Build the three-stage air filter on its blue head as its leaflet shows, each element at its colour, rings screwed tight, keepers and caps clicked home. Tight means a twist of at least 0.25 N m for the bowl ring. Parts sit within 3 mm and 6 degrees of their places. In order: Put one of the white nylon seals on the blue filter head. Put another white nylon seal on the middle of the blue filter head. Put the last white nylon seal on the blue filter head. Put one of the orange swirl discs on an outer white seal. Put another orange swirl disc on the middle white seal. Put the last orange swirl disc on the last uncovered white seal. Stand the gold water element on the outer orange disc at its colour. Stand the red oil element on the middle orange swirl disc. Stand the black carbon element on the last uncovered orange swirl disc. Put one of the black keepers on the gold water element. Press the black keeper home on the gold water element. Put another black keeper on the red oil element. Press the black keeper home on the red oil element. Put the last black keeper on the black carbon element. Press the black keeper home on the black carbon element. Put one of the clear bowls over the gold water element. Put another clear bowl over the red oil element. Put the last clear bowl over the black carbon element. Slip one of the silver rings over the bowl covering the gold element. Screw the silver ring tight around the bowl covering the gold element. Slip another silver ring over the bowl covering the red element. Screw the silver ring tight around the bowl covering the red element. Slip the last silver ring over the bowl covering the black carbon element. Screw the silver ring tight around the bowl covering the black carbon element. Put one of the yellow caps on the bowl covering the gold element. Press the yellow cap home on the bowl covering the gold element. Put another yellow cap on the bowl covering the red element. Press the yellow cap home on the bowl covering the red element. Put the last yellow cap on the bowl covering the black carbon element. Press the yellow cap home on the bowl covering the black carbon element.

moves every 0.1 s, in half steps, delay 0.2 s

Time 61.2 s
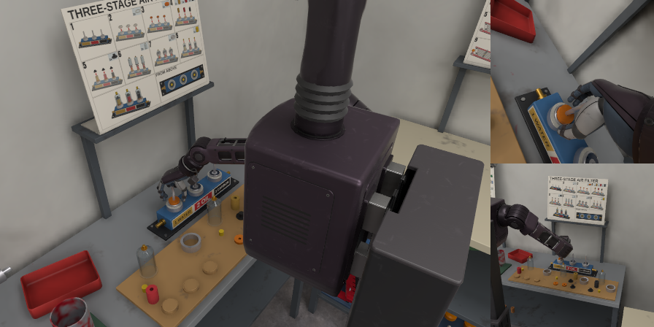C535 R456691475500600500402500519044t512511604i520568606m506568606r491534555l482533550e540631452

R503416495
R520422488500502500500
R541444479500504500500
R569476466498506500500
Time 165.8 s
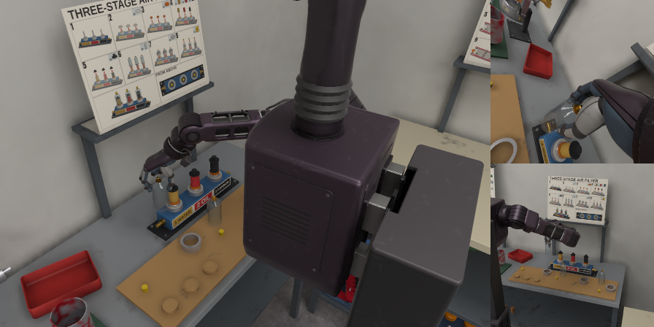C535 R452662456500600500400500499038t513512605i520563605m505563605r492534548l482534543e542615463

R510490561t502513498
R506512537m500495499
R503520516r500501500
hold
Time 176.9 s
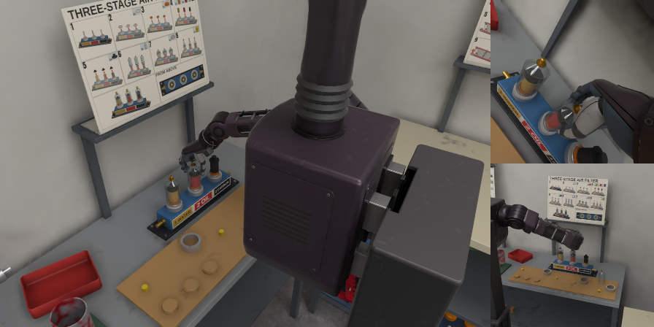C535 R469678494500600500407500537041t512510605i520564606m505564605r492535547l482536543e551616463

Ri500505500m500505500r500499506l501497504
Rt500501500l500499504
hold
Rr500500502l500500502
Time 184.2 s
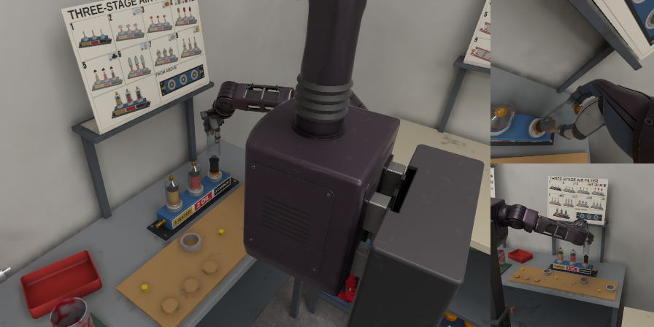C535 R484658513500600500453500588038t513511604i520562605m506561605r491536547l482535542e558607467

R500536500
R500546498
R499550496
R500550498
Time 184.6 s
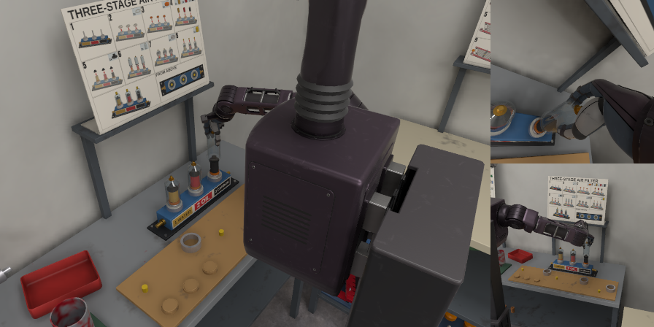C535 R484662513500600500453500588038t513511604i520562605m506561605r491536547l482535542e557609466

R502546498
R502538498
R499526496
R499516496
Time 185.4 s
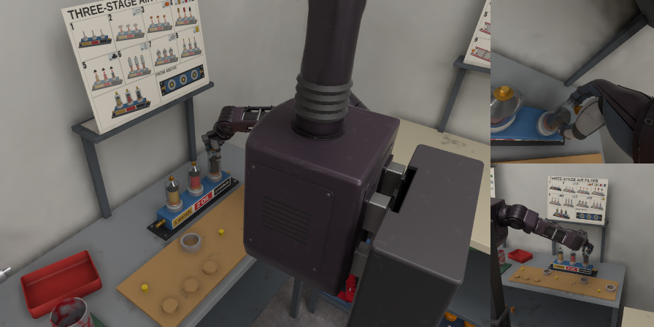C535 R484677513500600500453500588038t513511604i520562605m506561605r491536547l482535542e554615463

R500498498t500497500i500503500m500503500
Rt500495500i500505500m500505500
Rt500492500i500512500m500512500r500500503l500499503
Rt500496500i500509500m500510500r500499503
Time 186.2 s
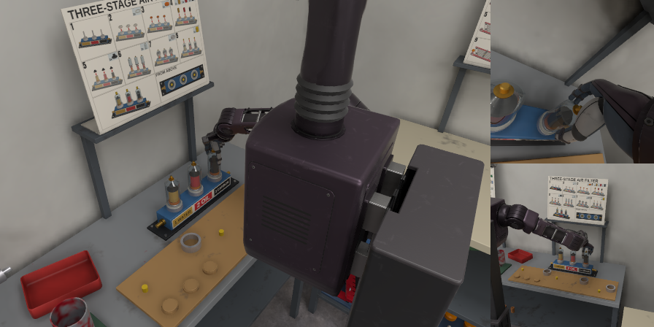C535 R484678513500600500453500588057t512504604i520573605m506573605r491535550l482534546e554616463

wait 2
R500478498r500500502l501500501
R499456496l501500501
R499434496l500500501
R501424492498500502500r500500501l500500502e521460517
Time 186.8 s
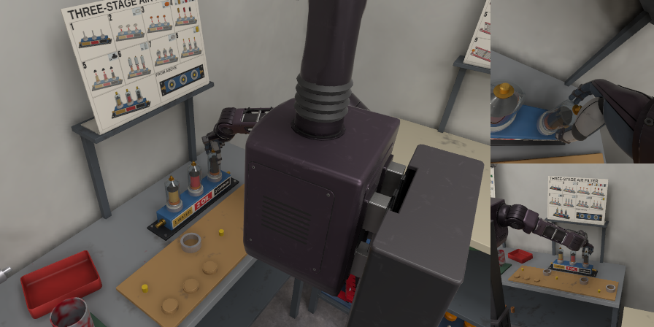C535 R484677513500600500453500588056t512505604i520574605m506573605r491534554l482533548e554615463

R495430472497500507500
R491448449494504513500t500494500i500506500m500506500
R489474421491506518500t500493500i500508500m500508500
R488492405490508522500
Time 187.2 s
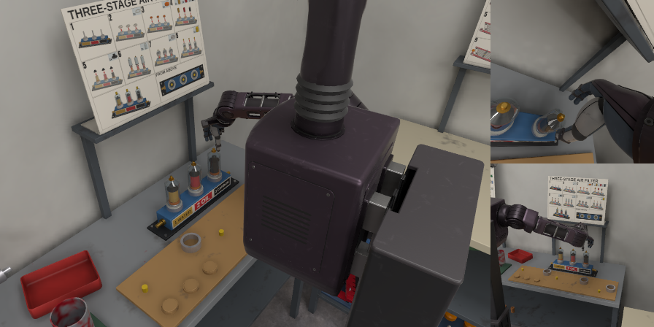C535 R484663512498600500453499588056t512505604i520574605m506573605r491534555l482533550e558609466

R486510395488508524500
R484520395488508526500
R484526393488508526500
R482530394488508526500
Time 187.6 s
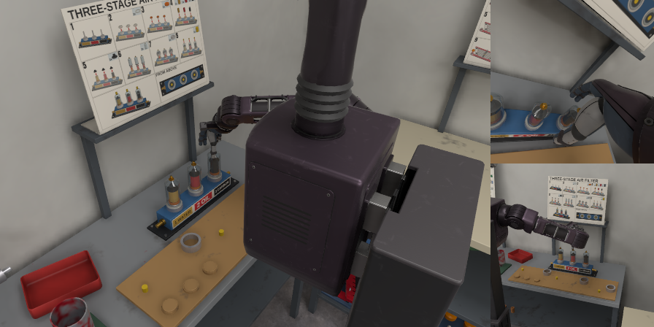C535 R481660494483598494458498591071t512498604i520581605m506581605r491534556l482533550e565609464

R484534395488508526500
R485538397488508524500e508552466
R486546403490508524500e505558459
R485556409490508522500
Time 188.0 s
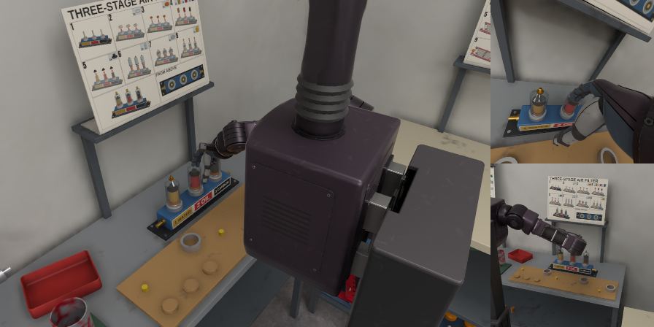C535 R477666472464593488463498593071t512498604i520581605m506581605r491534556l482533550e568617459

R486572419491506520500
R489582433492506515500
R493592448496504511500
R496590464497502509500e495546446
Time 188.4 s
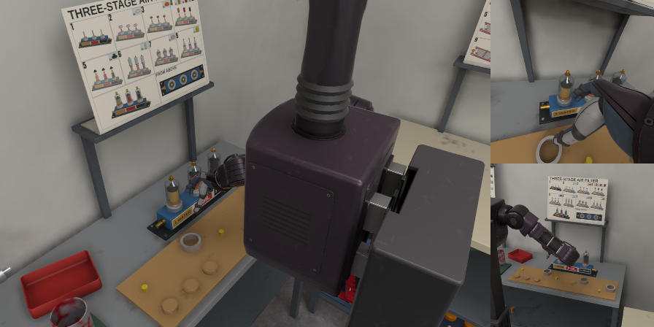C535 R473677454449585484469499595071t512498604i520581605m506581605r491534556l482533550e569630449

R499572482e492528465
R499552492
R500528498
hold
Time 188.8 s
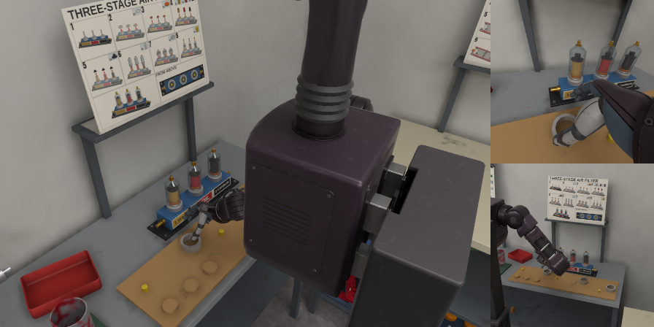C535 R472695446444581483471500596071t512498604i520581605m506581605r491534556l482533550e568640438

hold
hold
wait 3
R496500499
hold
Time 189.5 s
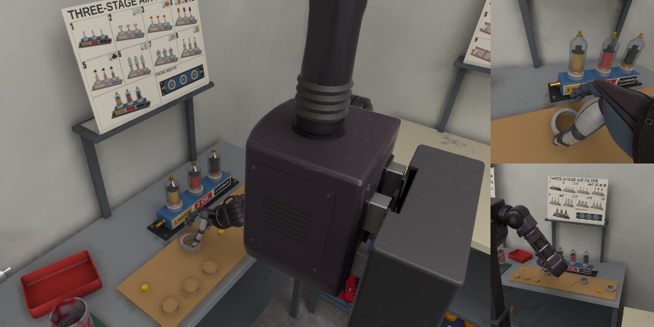C535 R472698446444581483471500596071t512498604i520581605m506581605r491534556l482533550e567642436

R498500498
hold
hold
R500516498
R500532498t500505500i500495500m500495500
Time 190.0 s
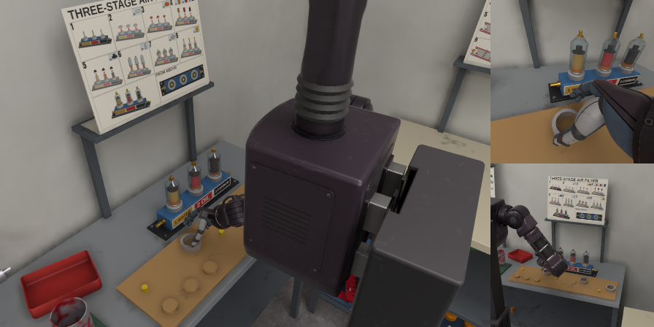C535 R472698446444581483471500596071t512498604i520581605m506581605r492534556l482533550e567642436

R498538498
R498534498t500505500m500495500
R500520498t500505500i500495500m500495500
R500508498t501500500i500495500m500495500
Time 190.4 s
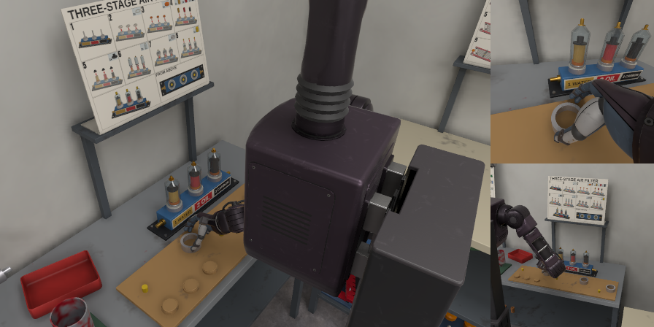C535 R471704446444581483471500596063t512502604i520577605m506577605r492534556l482533550e566644434

Rt500499500i500495500m500495500
Ri500495500m500495500
Ri500495500m500495500
Ri500495500m499500500
Rt500502500i499500500m500499500
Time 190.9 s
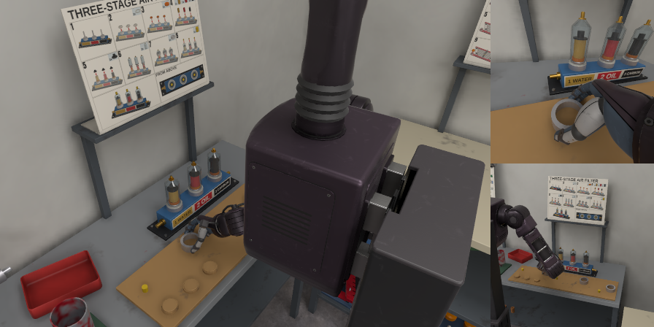C535 R472706446444581483471500596057t513502604i520572605m506572605r491534556l482533550e565645432

Rt500511500i499498500m500496499r500500499l501500499
Rt501520499i499493499m500492498r500500497l501500498
Rt501524499i499489499m500489498
Rl501500498
R500490498t501523498i499488499m500488498r500500498l500500498
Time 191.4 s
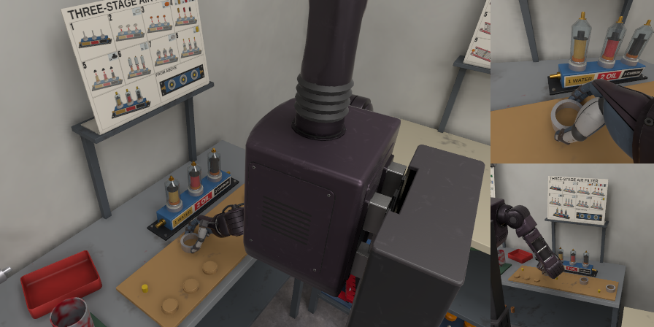C535 R471706446444581483471500596054t513503604i520569605m505570605r492534555l482533549e565645432

R500470500r500500498
R497448505500502500500r500500498l500500498e509480529
R493430509e506474537
R489420516500504500500r500500498l500501498e503474540
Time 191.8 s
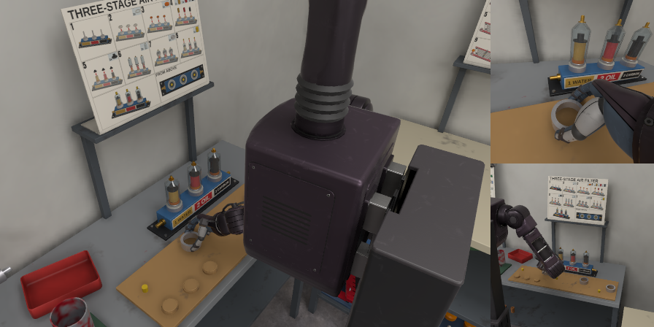C535 R472704446444581483471500596052t513504605i520569605m505569605r492534552l482533547e566644433

R484418525500506500500e498474537
R479416534500508500500e488474538
R476414540500510500500r500501498l500501498e482472538
R471414547500512500500e476474537
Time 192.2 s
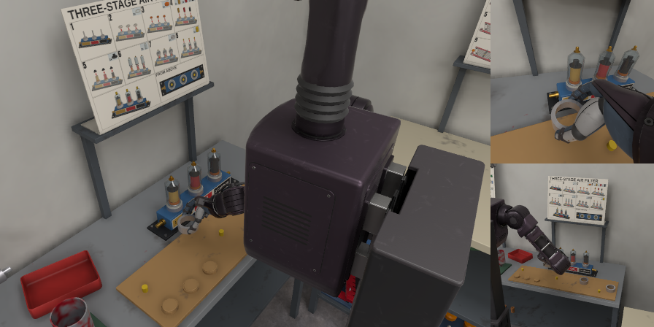C535 R470688450443581485474500596052t513504605i520569605m506569605r492534550l482534545e567639441

R469416554500512500500e469474536
R467420556500512500500e465476534
R465422559500514500500r500501499e461478531
R467436558500514500500
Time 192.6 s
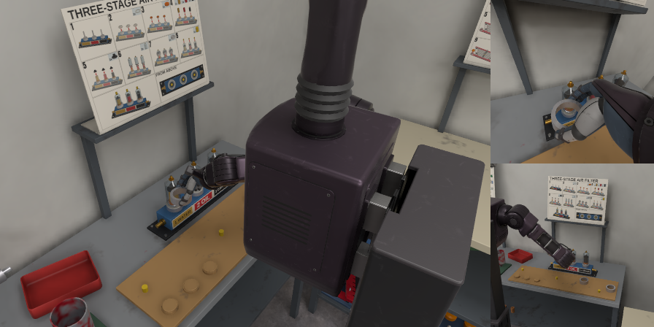C535 R464671460442581489481500598052t513504605i520569605m506569605r492535548l482535543e562633448

R470460552500514500500
R476494540500510500500
R486526525500506500500
R494544511502504500500
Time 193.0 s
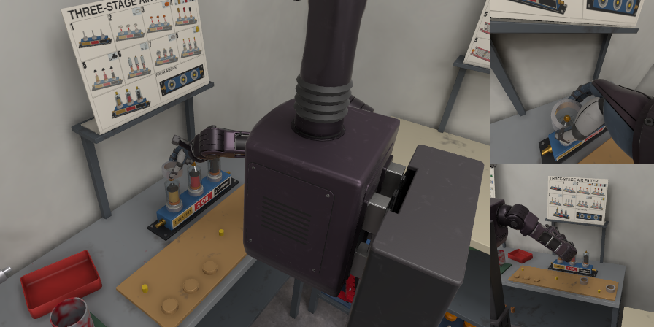C535 R458658472442581494491500600052t513504605i520569605m506569605r492535547l482535543e554630453

R498544502
R500532498
R500516498500500502500
hold
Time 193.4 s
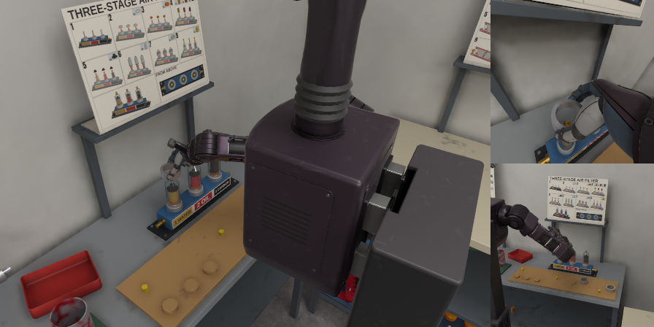C535 R456665476442581497494500600052t513504605i520569605m506569605r492535547l482535543e551633451

hold
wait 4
R501498496
hold
hold
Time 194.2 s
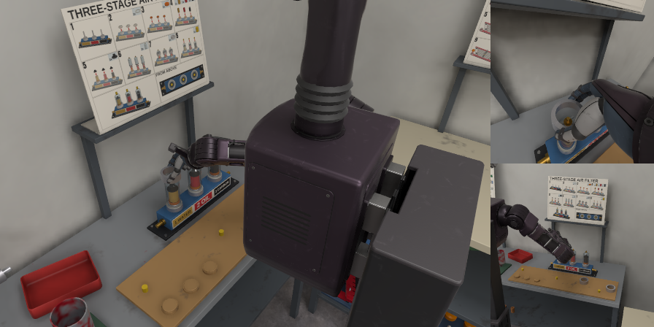C535 R456667476441581497494500600052t513504605i520569605m506569605r492535547l482535543e551633450

hold
R499510496499500496500
R499520494499500494500
R499528494
R499528496e499504496
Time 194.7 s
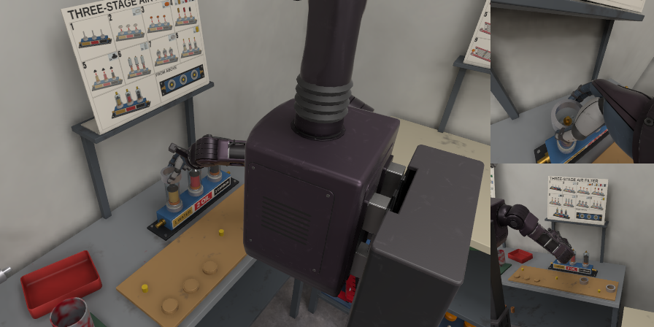C535 R456668476442581497494500600052t513504605i520569605m506569605r492535547l482535543e551634450

R502530498e499502496
R500528498
R500534498
R500538498
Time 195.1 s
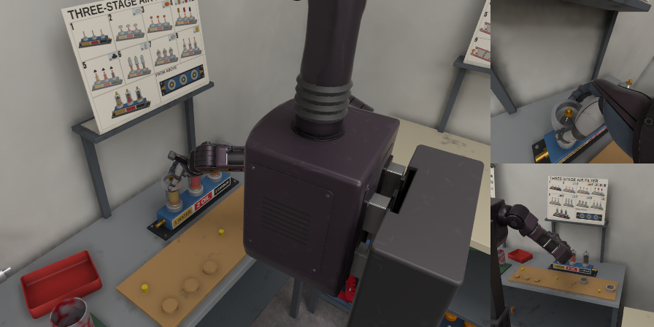C535 R456673475443582496494501600052t513504605i520569605m506569605r492535547l482535543e550635449

R500544498
R500548498
R502546498
R501538496
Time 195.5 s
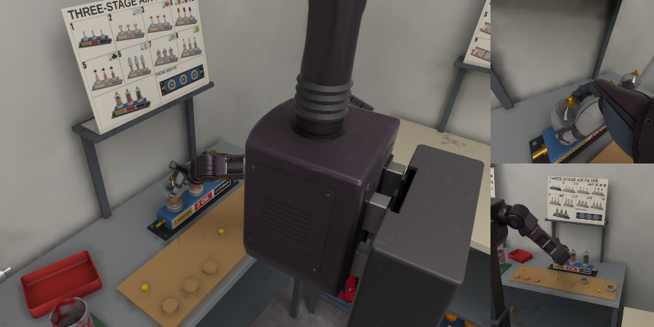C535 R456682475443582496494501600052t513504605i520569605m506569605r492535547l482535543e549637446

R499520496
R500506498
hold
hold
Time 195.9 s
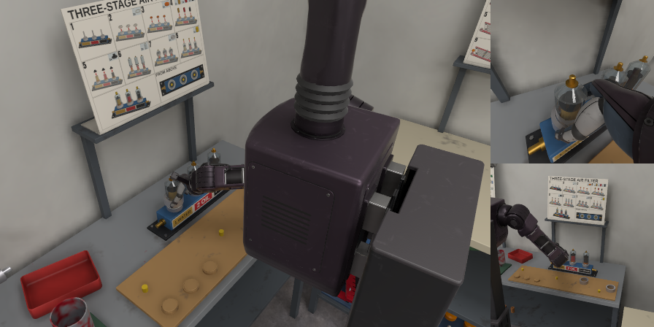C535 R456690475443582496494501600052t513504605i520569605m506569605r492535547l482535543e548640443

hold
R500500498
R500502498t500523498i500489499m499488498r500501500
R500506498
R500508498
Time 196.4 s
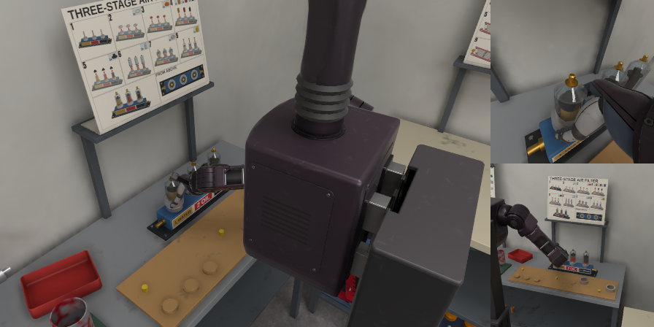C535 R456690475443582496494500600052t513504605i520569605m506569605r492535547l482535543e548640443

R500508498
R500510498
R499510496
R499508496
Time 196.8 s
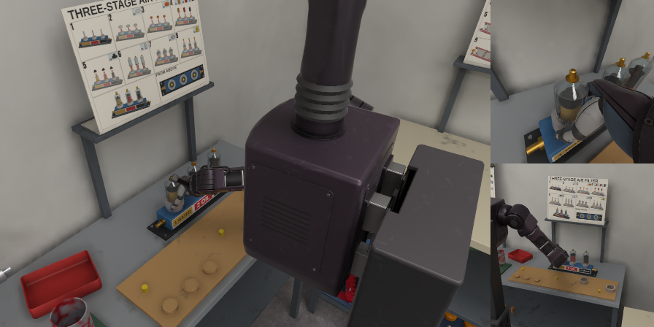C535 R456692475443582496494500600052t512504605i521568605m505569606r492536547l482535543e548640442

R500506498
R500504498
hold
hold
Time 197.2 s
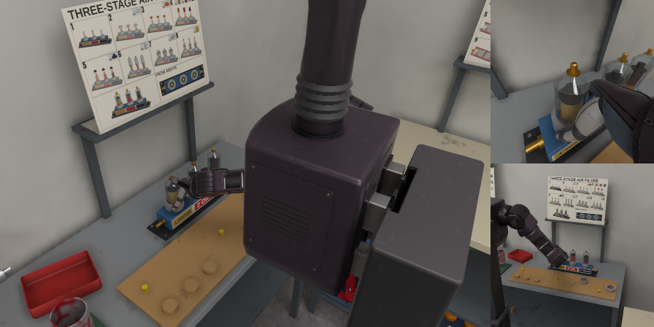C535 R456694475443582496494500600052t512504605i521568606m505569606r492536547l482535543e547641441

R501502496502516500500t502533494i498484497m500483495e490506491
R501502496502532500500t503537492i498481496m500481494
R501500494500540500500t503538492m499480495
R501500494500536500500t502529496i498486498m499485497
R501500496500524500500t500510500i499495500m500495500
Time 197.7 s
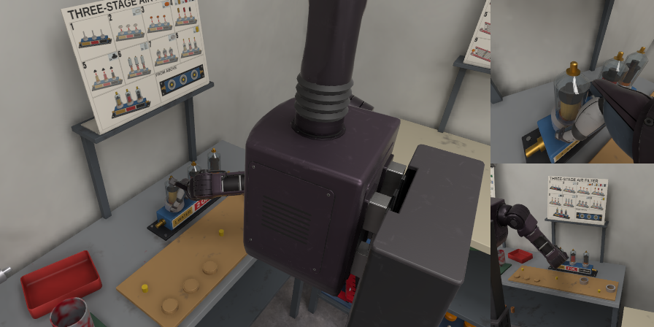C535 R456694475443582503505500600051t513504605i521568605m505569605r492536547l482535543e545642439

Rt500499500i500501500m501501500
Rt500497500i500503500m500503500
Rt500495500i500505500m500505500
Rt500492500i499513500m500512500r500498502l500500502
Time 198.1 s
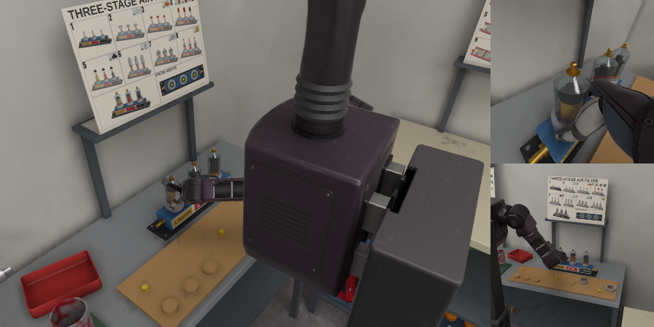C535 R456694475444582512522500598054t513503605i521569606m505570606r492536547l482535543e541645435

Rt500494500i499510500m500509500r500499503l500499503
Rt500499500r500498506l501498505
R500500498i500500499l500499503
R497502496501492508500t500503500i500499500r500500502l500500503
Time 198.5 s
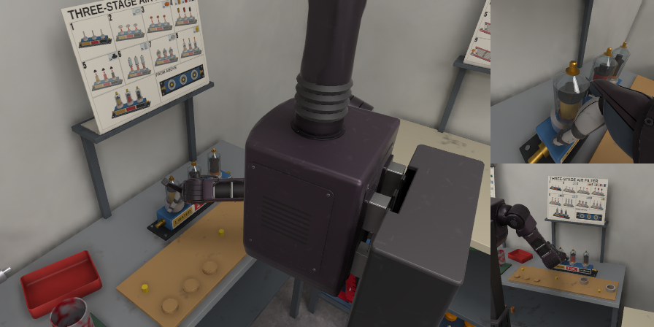C535 R456694475444582512522500598069t513497605i521578606m505578606r492535548l482535544e541645435

R497506494503486516500r500500502l500500501
R499508494503482520500l500500501
R501508494503482520500m500499500l500500501
R506504485502488512500r500500502
